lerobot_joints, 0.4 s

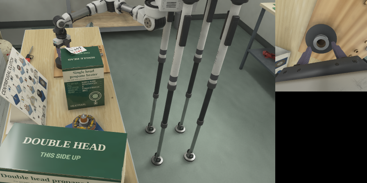R joints 56 89 -101 83 -89 79 69, 801 -149 103, -1 0 -100, -67 -74 0, 68. Torso joints 677. Base. Camera 556 1378 1035, -14 -76 -64, -99 13 6
{"j1.pos": 55.8, "j2.pos": 89.4, "j3.pos": -101.3, "j4.pos": 82.7, "j5.pos": -88.8, "j6.pos": 79.0, "j7.pos": 68.9, "grip.pos": 61, "t1.pos": 676.9, "forward.pos": 0.0, "left.pos": 0.0, "turn_left.pos": 0.0}

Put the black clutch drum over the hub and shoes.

{"j1.pos": 55.9, "j2.pos": 88.9, "j3.pos": -101.2, "j4.pos": 82.2, "j5.pos": -89.2, "j6.pos": 79.0, "j7.pos": 68.9, "grip.pos": 61, "t1.pos": 675.9, "forward.pos": 0.1, "left.pos": -0.1, "turn_left.pos": 0.0}
